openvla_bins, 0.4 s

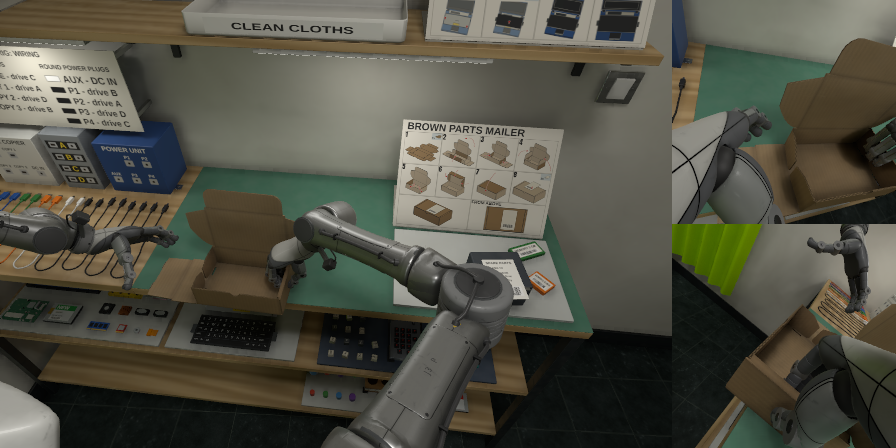R -117 146 973, -2 72 70, -100 -4 1, 3, tips 18 46 130, 22 65 135, 6 64 134, -11 62 132. L -401 92 904, 69 68 23, -14 45 -88, 104, tips 6 39 115, 25 -142 112, 7 -143 112, -11 -143 108. Base. Camera 1661, 0 -72 -70

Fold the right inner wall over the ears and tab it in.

127 128 128 128 128 128 0 128 128 128 128 128 128 128 128 128 127 131 129 125 134 97 119 145 171 255 128 128 128 128 128 128 128 128 128 128 128 128 128 128 128
